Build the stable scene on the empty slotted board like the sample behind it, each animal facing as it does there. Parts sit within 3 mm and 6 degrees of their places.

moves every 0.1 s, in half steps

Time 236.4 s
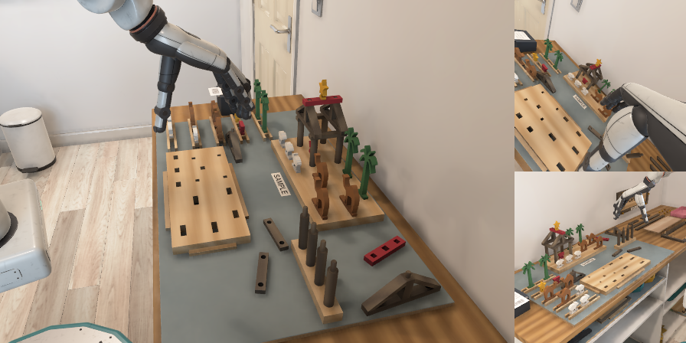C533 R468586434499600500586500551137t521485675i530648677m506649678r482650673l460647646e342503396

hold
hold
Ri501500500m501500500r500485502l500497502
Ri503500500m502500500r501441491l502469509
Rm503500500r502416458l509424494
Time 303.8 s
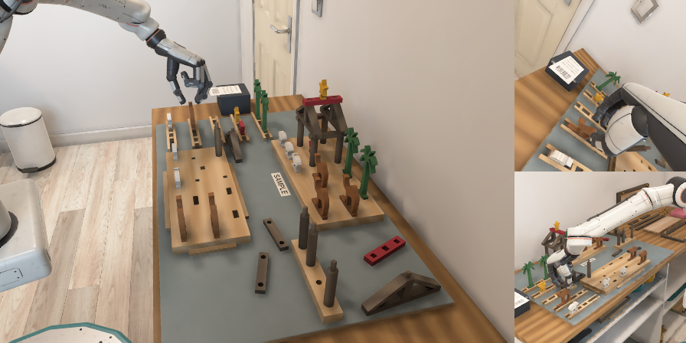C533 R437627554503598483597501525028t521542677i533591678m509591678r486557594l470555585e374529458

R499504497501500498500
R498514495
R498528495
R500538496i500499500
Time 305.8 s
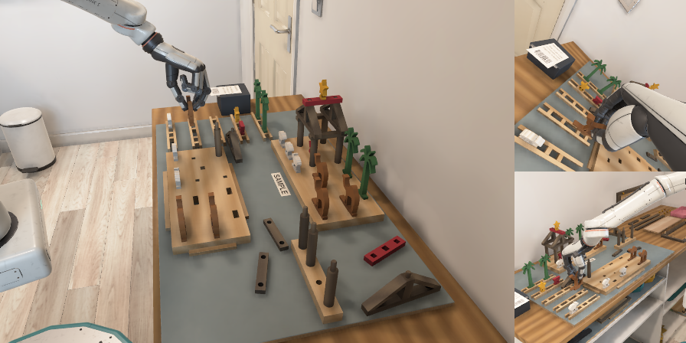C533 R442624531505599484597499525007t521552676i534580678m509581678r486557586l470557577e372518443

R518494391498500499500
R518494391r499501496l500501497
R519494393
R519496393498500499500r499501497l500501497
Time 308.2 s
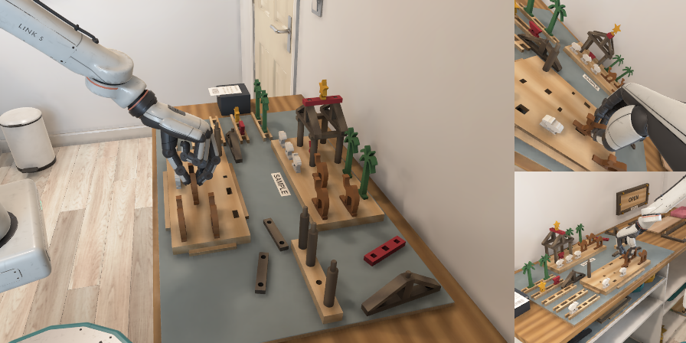C533 R458631446506598483597498524007t522552676i534580678m509581678r486561579l469560572e356503399

hold
R500502500498502499500
R500500500497504501500
R500502500
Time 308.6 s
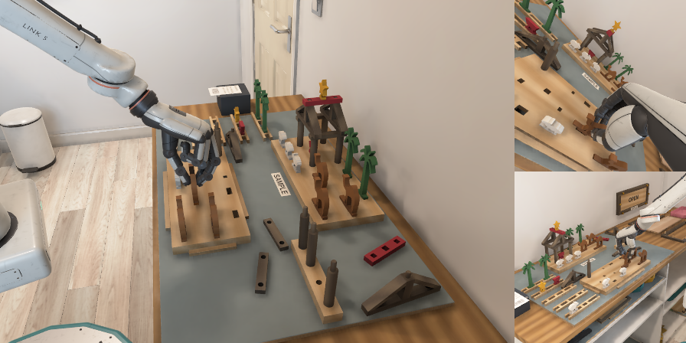C533 R458632446505598482598499522007t522552676i534580678m509581678r486561579l469560572e357503400

R501504498
R501504498
R500504500
R500506500
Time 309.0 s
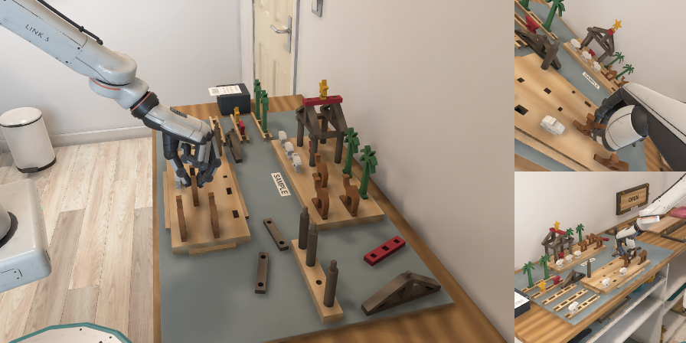C533 R458633446505598482598499522007t522552676i534579678m509580678r486561579l469560572e358503401

R498508499
R499510497
R501510498
R501508498
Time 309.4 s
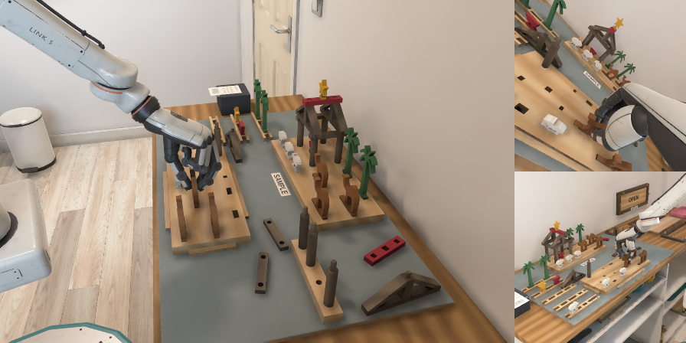C533 R458635446505598482598499522007t522552676i534579678m509580678r486561579l469560572e360503402

R498502499
hold
hold
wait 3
R500500500
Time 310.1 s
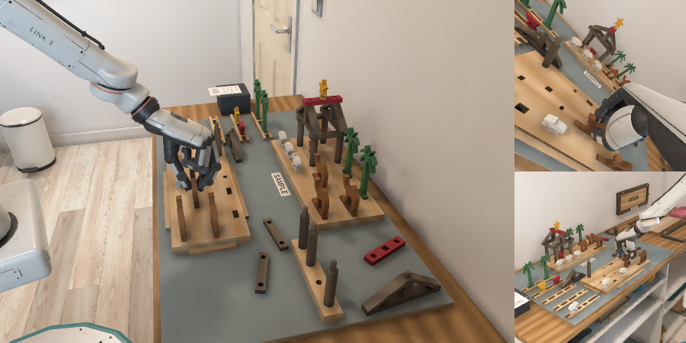C533 R458635446505598482598499522007t522552676i534579678m509580678r486561579l469560572e360503402

hold
R498500499
hold
hold
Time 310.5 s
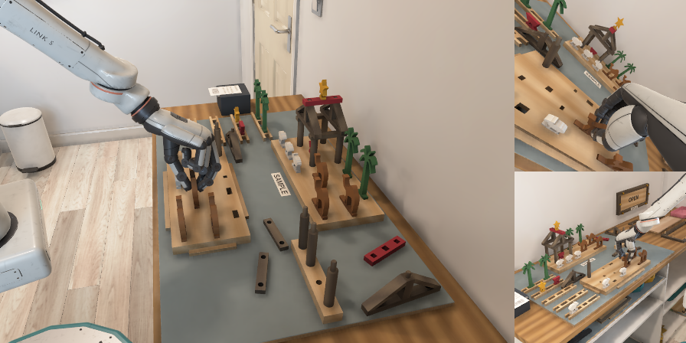C533 R458635446505598482598499522007t522552676i534579678m509580678r486561579l469560572e360503402

Rt502510497i499495499m499495498
Rt501503499i500499499m500499499
Rt500499500i500501500m500501500
Rt500499500i500501500m500502500
